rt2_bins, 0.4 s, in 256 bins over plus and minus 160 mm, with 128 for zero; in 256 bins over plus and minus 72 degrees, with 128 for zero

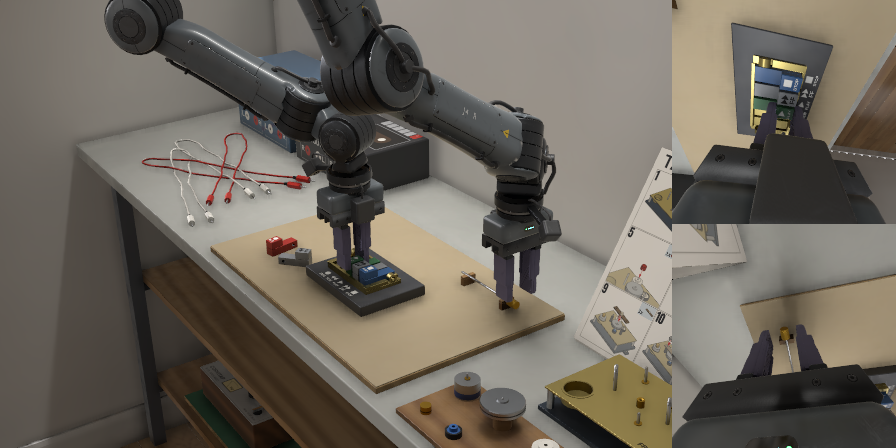R 440 -229 56, 0 0 -100, -100 0 0, 35. L 284 -18 67, 0 0 -100, -100 0 0, 23. Base. Camera -456 -1271 807, 45 79 -42, 86 -51 -5

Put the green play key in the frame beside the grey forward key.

0 128 128 128 128 128 128 161 128 128 127 128 128 128 153 128 128 128
